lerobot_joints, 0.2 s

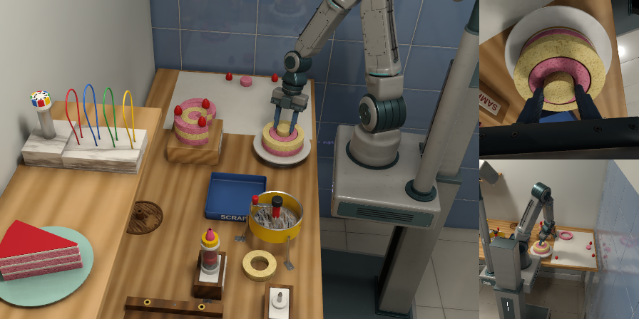R joints 64 20 38 142 12 26 -112, 346 -88 962, 9 28 -96, -96 28 -1, 45. Torso joints 581. Base. Camera 295 1381 2095, 10 -74 -66, -99 -16 3
{"j1.pos": 63.6, "j2.pos": 19.6, "j3.pos": 37.7, "j4.pos": 142.2, "j5.pos": 11.6, "j6.pos": 25.6, "j7.pos": -112.0, "grip.pos": 41, "t1.pos": 581.3, "forward.pos": 0.0, "left.pos": 0.0, "turn_left.pos": 0.0}

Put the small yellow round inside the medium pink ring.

{"j1.pos": 62.9, "j2.pos": 20.7, "j3.pos": 37.0, "j4.pos": 142.3, "j5.pos": 10.9, "j6.pos": 24.3, "j7.pos": -111.6, "grip.pos": 40, "t1.pos": 581.3, "forward.pos": 0.0, "left.pos": 0.0, "turn_left.pos": 0.0}
